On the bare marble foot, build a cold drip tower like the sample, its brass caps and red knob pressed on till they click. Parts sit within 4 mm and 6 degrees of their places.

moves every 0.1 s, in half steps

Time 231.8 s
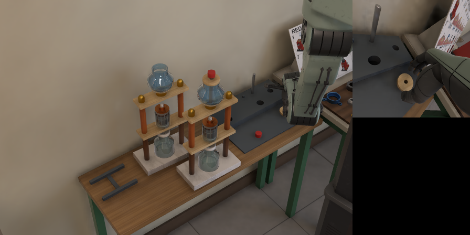C543 R610864659500600499537501593066t519514648i531598650m508599650r486549579e595771552

hold
hold
R500506503
R499516504502502501500
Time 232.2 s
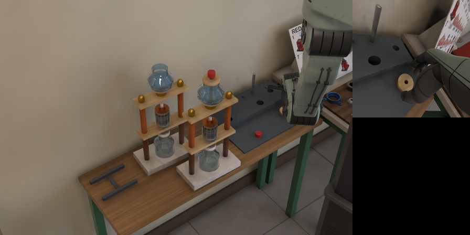C543 R610865660500600500537500593066t519514648i531598650m508599650r486549579e595771552

R499528502
R500534500
R500524500
hold
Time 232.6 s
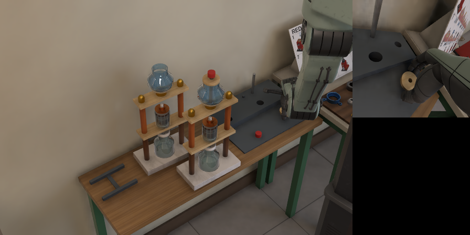C543 R610870660500600500537500593066t519514648i531598650m508599650r486549579e595769556

hold
hold
Rt500504500i500496500m500497500
Rt500505500i500495500m500495500
Rt500505500i500495500m500495500
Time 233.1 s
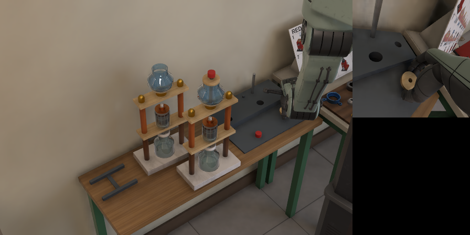C543 R610870660500600500537500593058t519517648i531594650m508595650r486549579e595769556

Rt500504500i500495500m500495500
Rt500504500i500495500m500495500
Ri500495500m500495500
Rt500499500i499500500m500495500
Rt500503500i499498500m500499500
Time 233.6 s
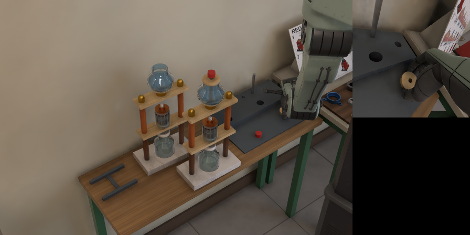C543 R610870660500600500537500593052t519518649i531590650m508589650r486549579e595769556

Rt501510499i499496499m500498499r500500498
Rt501517498i500493499m500495498r500500496
R498484499500498500500i500493499m500494498
R497452500501496498500t501516498i499491499m500492498r500500497
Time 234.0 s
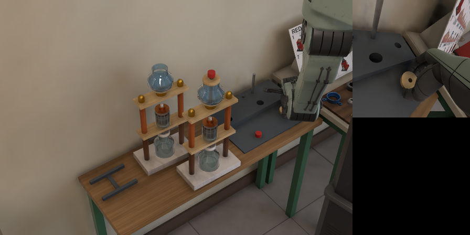C543 R610867660500600500537500593050t520521649i531590650m508589650r486549576e595770555

R489430494501494498500r500500497
R474422488500492500500r500500497
R463424482499490502500r500501497
R447428477500488500500r500501497
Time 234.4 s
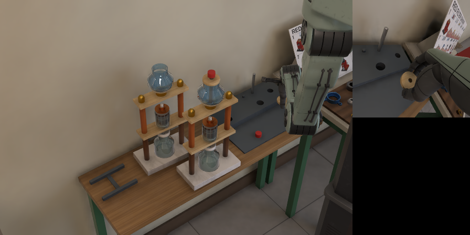C543 R604850657500600501530499595050t519520649i531590650m508589650r486549572e593774544

R430432470498486499500
R424432465497484500500r500501497
R421434465499482502500
R419436464499482502500
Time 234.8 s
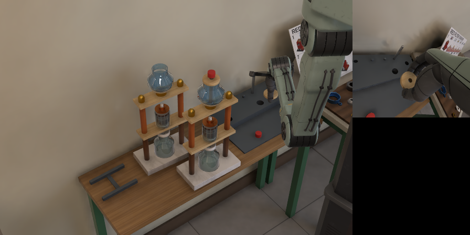C543 R589837650500600501520499598050t520520649i531590650m508589650r486550569e590776533

R419436464499482502500r500502498
R421434465499482502500
R421434465497480500500
R419436464497480500500
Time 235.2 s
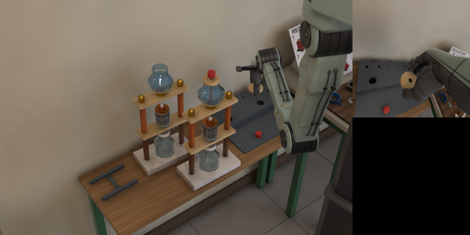C543 R569821641501600501504499600050t520520649i531590650m508589650r486552567e589777527

R419436464499480502500
R419434464499480502500
R421434465499480502500
R420434467497478500500
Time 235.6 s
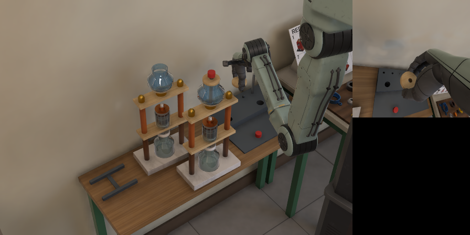C543 R554808634500600501491499600050t520520649i531590650m508589650r486552567e588777526

R420436467497478500500
R418434465499480502500
R419434464499480502500
R421434465500480500500
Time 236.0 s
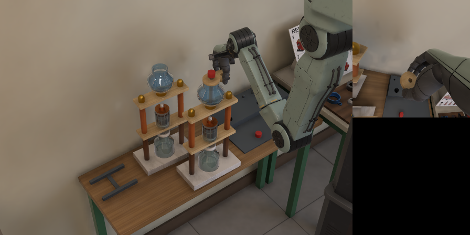C543 R534792625500600501474499597050t520520649i531590650m508589650r486552567e584776530

R421434465498480499500
R418434465497480500500
R418434465499480502500
R419434464499480502500
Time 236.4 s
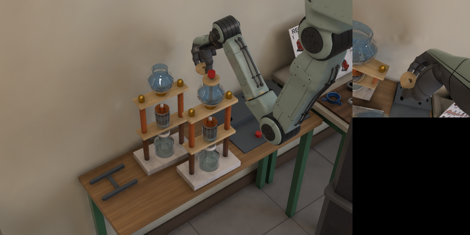C543 R517777617501600501460499592050t520520649i531590650m508589650r486552567e575774537

R419434464497482500500
R418434465497482500500
R420434467499482502500
R421434465499484502500
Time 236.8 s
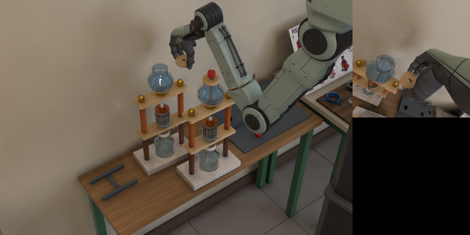C543 R499763609500600501448499585050t520520649i531590650m508589650r486552567e563769544

R421436465500486500500
R419448464500486500500
R422466464499488502500
R448506476499490502500
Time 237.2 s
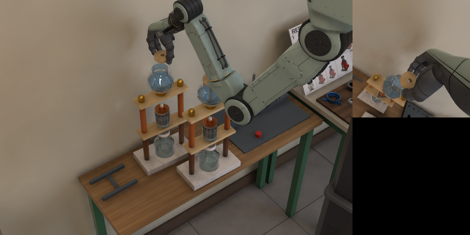C543 R482753601500600501440500580050t520520649i531590650m508589650r486552567e548763548

R476536489
R494530498499498502500
R503512500
R502502501
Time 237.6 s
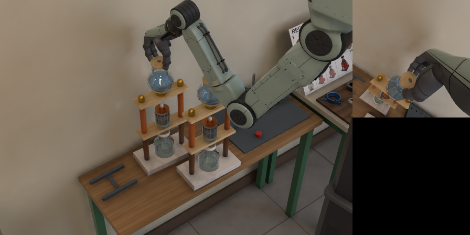C543 R481759601500600500438500579050t520520649i531590650m508589650r486552567e550764545

hold
hold
hold
R503500502
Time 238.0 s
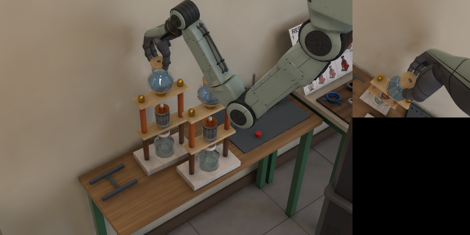C543 R480759601500600500438500579050t520520649i531590650m508589650r486552567e550764545

R504502505
R502506504
R500508503
R500510500
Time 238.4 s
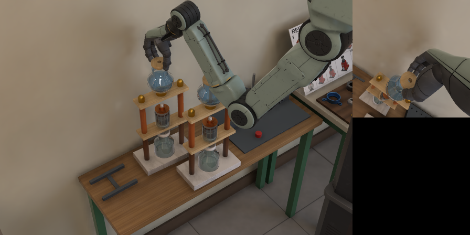C543 R481760602500600500438500579050t520520649i531590650m508589650r486552567e551765545

R500512500
R500512500
R500510500
R501510498
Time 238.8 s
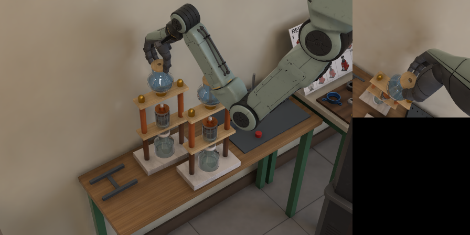C543 R481763601500600500438500579050t520520649i531590650m508589650r486552567e552766544

R501510498
R500508500
hold
R500502500
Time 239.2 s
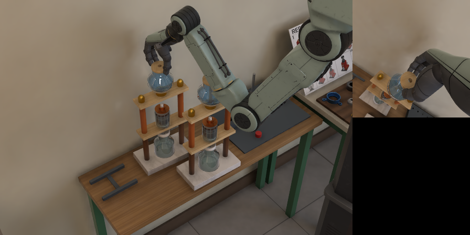C543 R481764601500600500438500579050t520520649i531590650m508589650r486552567e553766544

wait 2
R500500500t501511498i500494499m500496499
Rt500503500i500499500m500499500
Rt500499500i500501500m500501500
R500498500
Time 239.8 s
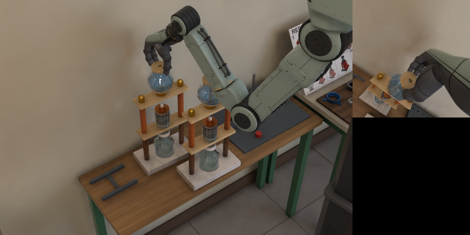C543 R481764601500600500438500579052t519519649i531590650m508590650r486552567e553766544

Rt500499500i500501500m500501500
Ri500501500m500501500
Rt500497500i500504500m500504500
Rt500494500i500507500m500507500r500498504
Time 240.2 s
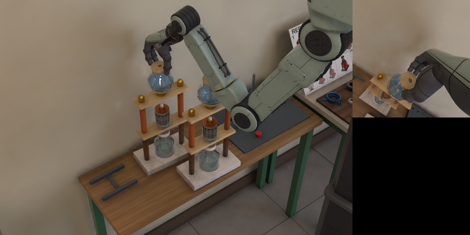C543 R481764601500600500438500579057t519517649i531594650m508593650r486552567e553766544

R500494500t500495500r500498506
R500486500t500498500r500499506
R500472500r500499507
R500462500r500499506
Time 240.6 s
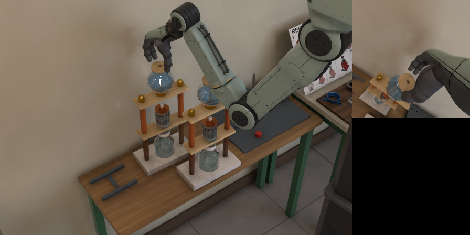C543 R481759601500600500438500579065t519514649i531598650m508598650r486550576e551765545

R500472500r500498505
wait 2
Rr500500501
hold
Rt500497501i498504501m500495498
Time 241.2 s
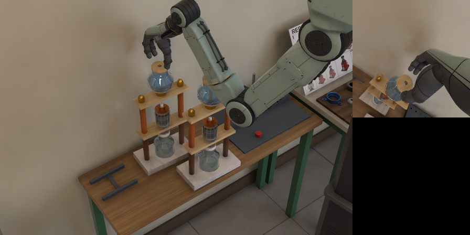C543 R481757601500600500438500579065t519514649i531598650m508598650r486548580e549764546

Rt500489501i495513501m499478487
Rt500481500i493521500m499462466
Rt501478498i493521497m500463451
Ri493513497m502480458
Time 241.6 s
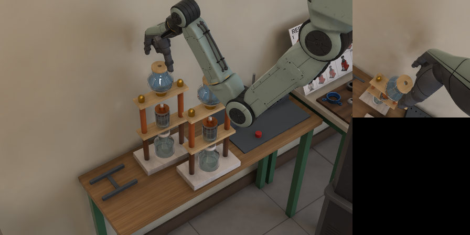C543 R481757601500600500438500579076t519495649i524621650m507559616r486548580e549764546

Rt500492498m501493476
Rm500499490
Rm500499496
hold
hold
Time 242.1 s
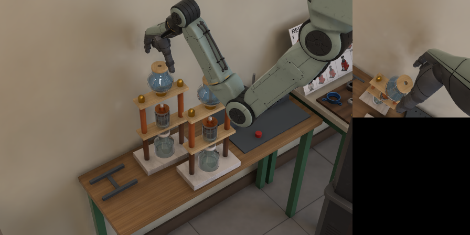C543 R481757601500600500438500579083t519487647i519625648m508553590r486548580e549764546

hold
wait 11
R510470503t500504501i500494502
R522450507t500509502i500491502
R549478515t500512501i500488501
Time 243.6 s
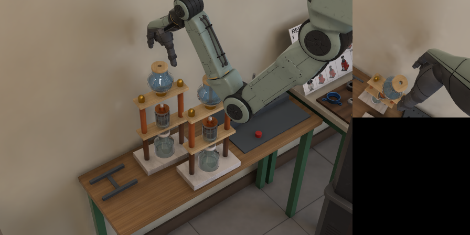C543 R484751602500600501438499579073t519493649i519618650m508552590r486548580e548762549

R577520521t500513500i500489500
R590548523t500511500i500490500
R589558522t500510500i500490500
R581562522t500510500i500490500
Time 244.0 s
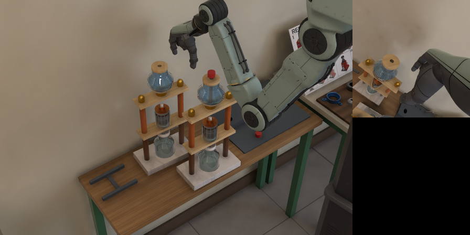C543 R501760607500600500438500579054t519506649i520605650m508552590r486548580e562769546

R580564520t500511500i500489500
R581564522t500511500i500489500
R583562523t500510500i500489500
R583562523t500509500i500489500
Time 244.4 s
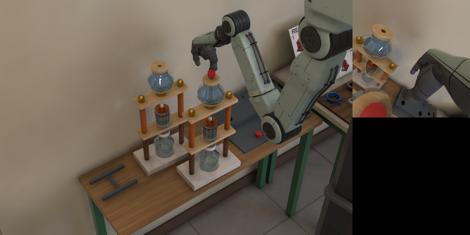C543 R522776612500600500438500579032t519520649i520590650m508552590r486548580e577774538

R583562523501498498500t500509500i500494500
R581562522t500508500i500494500
R581564522t500501499i500495499m500500499
R581564522t501505499i501489498m500500497r500500497
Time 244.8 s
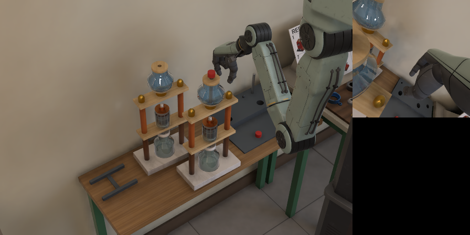C543 R540790617500600500437500578021t519527648i520583650m508552589r486548580e586777528

R583562523t500501500i500499500m500501500r501500500
R583562523t500502500i500499500m500500501r501500500
R580564521t501507499i501495499m500500499r500500498
R575568520t500500501i500502500m500500501r499500501
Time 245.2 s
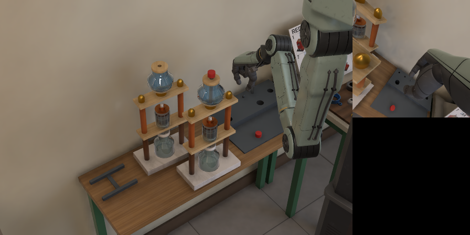C543 R559804622500600500437500578013t520533648i521577649m508552588r487548578e590778522

R573572520
R565580517t499497501r500500502
R555586514t500499500
R543592513
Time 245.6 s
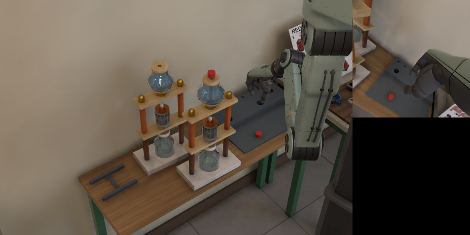C543 R571820626500600500437500578018t520530649i520582650m508553590r487548580e591778521

R533598510
R522602507
R513604502
R504604501
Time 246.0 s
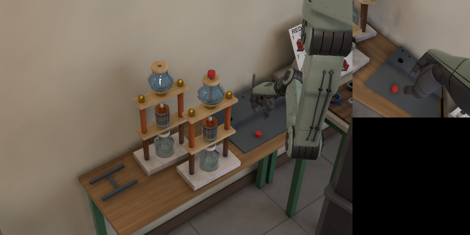C543 R577843627500600500437500578019t520530649i520582650m508553590r487548580e592778522

R500600500
R499582502500500500500
R499560502
R497530500
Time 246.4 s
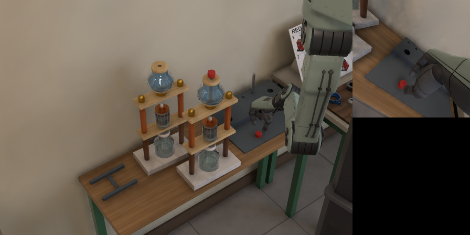C543 R577863627500600499437500578019t520530649i520582650m508553590r487548580e592777526

R498508499
hold
hold
R500504497
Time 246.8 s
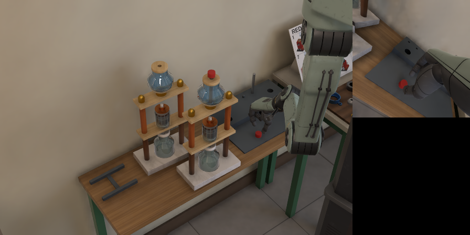C543 R577863627500600500437500578019t520530649i520582650m508553590r487548580e592777526

R499510494
R499516494500502500500
R499520494
R500526497
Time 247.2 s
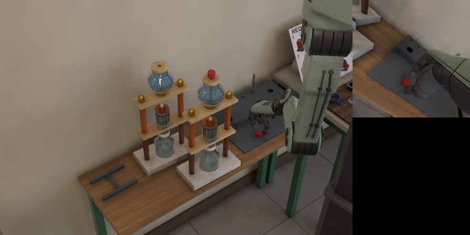C543 R577866626500600500438500579019t520530649i520582650m508553590r487548580e592777526

R500530500
R500520503
hold
R500500500
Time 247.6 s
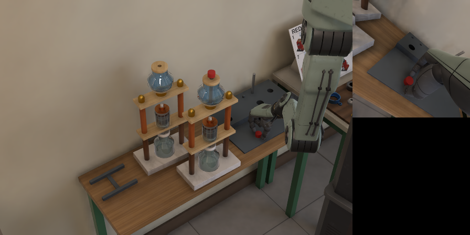C543 R577870626500600500438500579019t520530649i520582650m508553590r487548580e592777528

hold
Rt500503500
Rt500506500i500497501
hold
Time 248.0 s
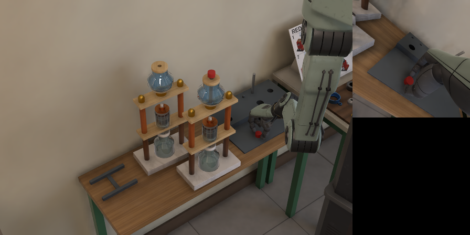C543 R577870626500600500438500579015t520533649i520582650m508553590r487548580e592777528

Rt500505500i500495500
Rt500505500i501493500
Rt500505500i501493500
Rt500502499i500496499
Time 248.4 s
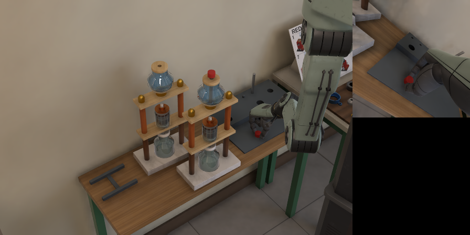C543 R577870626500600500438500579010t520537649i521578651m508553590r487548580e592777528

Rt500507497i501492497m500500498r500500498
Rt501512496i502488496m500499496r500500496
Rt501513496i502488496
R500496500m500500496r500500496
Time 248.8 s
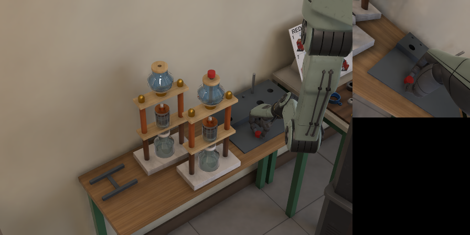C543 R577870626500600500438500579008t520537648i521576650m508552586r487548576e592777528

R499470502500506500500m500500496r500500497
R500442507501514498500m500500496r500500497
R499424524500522500500m500500496r500501497
R499422542500530500500
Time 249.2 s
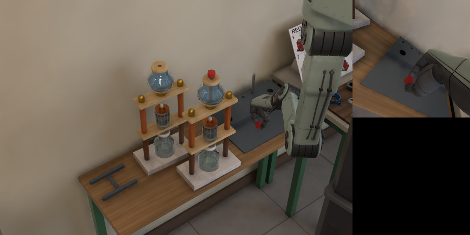C543 R577857630500600500449500586008t520537648i521577650m508552581r487549572e592777523

R501434561500534500500m500500496r500501497
R500452573500534500500
R499460574500534500500m500501497r500501497
R498464572502536501500
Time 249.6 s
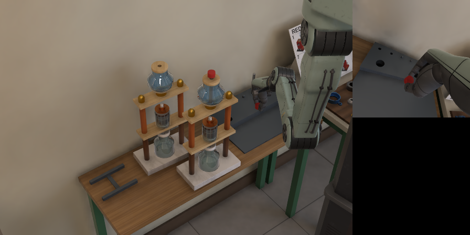C543 R577847643500600500470500595008t520537648i521577650m508553578r487550569e591777531

R498466569502536501500
R498466569500534500500t502512497m500501499r500501499
R498466572501534498500
R498466572501536498500
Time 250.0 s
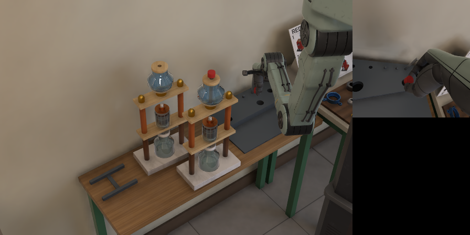C543 R576839661500600500501500600009t520537648i521577650m508554576r487551568e589774544

R499464574500536500500
R499462577500534500500
R498462582500534500500
R498464582503532500500
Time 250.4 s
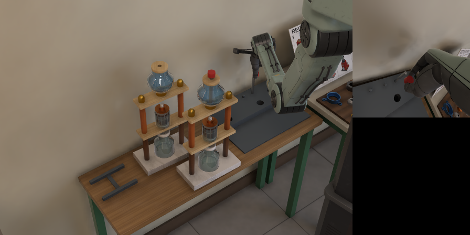C543 R576830679499600500527500596009t520537648i521577650m508554576r487551567e585767561

R498488562501524498500
R499516537500516500500
R501518516
hold
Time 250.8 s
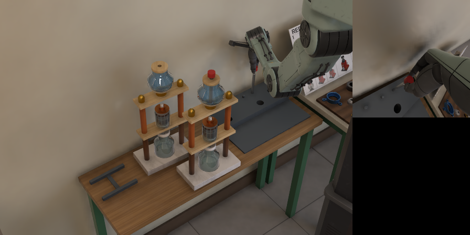C543 R576832687499600500537500593009t520537648i521577650m508554576r487551567e582760573

hold
hold
hold
hold
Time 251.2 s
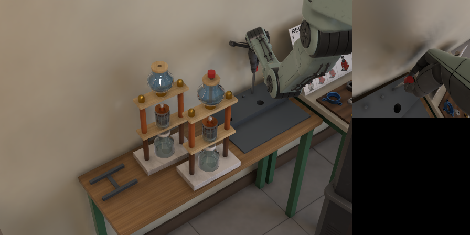C543 R576832686500600501537500593009t520537648i521577650m508554576r487551567e582760572

R502502501
R502506501
R502510501
R500510500
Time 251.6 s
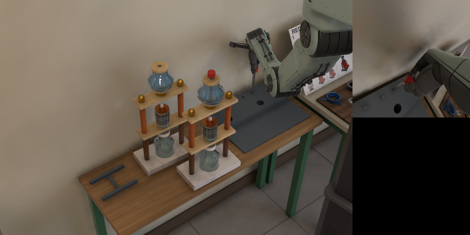C543 R577834687500600501537500593009t520537648i521577650m508554576r487551567e582760573

R500510500
R500510500
R500510500
R500512500
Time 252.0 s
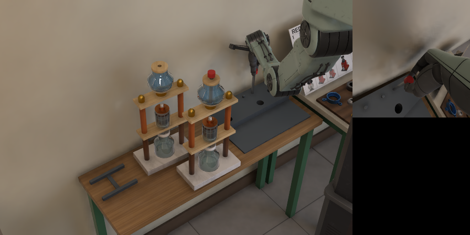C543 R576836686500600500537500593009t520537648i521577650m508554576r487551567e582760573

R500512500
R500510500
R500510500
R500510500
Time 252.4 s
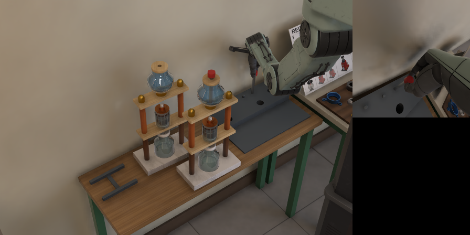C543 R576839687500600501537500593009t520537648i521577650m508554576r487551567e582759574

R500510500
hold
R500500500
hold
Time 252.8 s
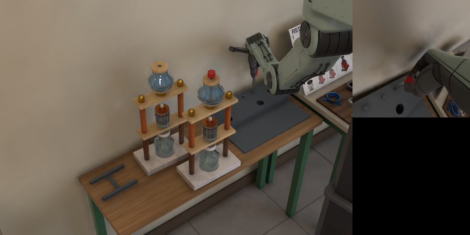C543 R576839687500600501537499593009t520537648i521577650m508554576r487551567e582759575

hold
hold
hold
hold
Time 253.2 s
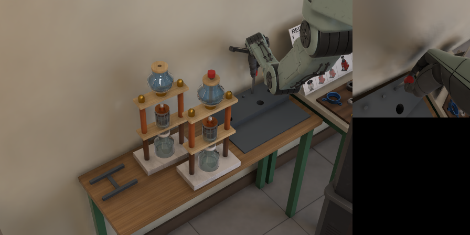C543 R576839687500600501537500593009t520537648i521577650m508554576r487551567e582759575

R500502497
R500504497
R500506500
R500506500
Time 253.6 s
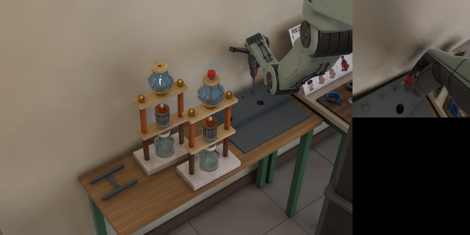C543 R576839687500600501537499593009t520537648i521577650m508554576r487551567e582759575

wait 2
R500502497t501509498i501492498
R500500497t500502500i500498500
Rt500499500i500501500
R500500500
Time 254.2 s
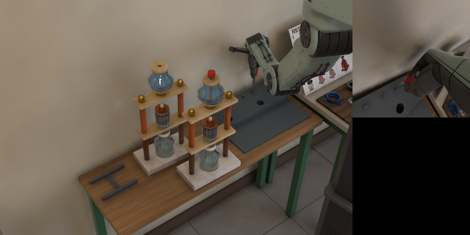C543 R576839686500600501537500593011t520536649i521578650m508554576r487551567e582759574

Rt500499500
Rt500499500i500501500
hold
R500498500
R500494500
R500488500t500498500m500499503r500499503
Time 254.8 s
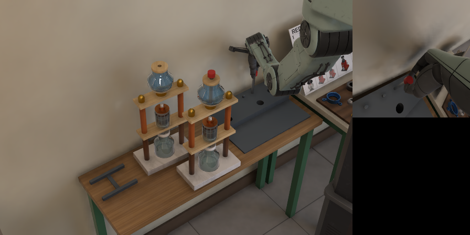C543 R576838686500600501537500593013t520535649i521579650m508554576r487551568e582759574

R498484499m500498508r500499506
R498482499t500498500m500498509r500499506
R498486499i500501500m500501505r500499507
R499490502m500502504r500499506
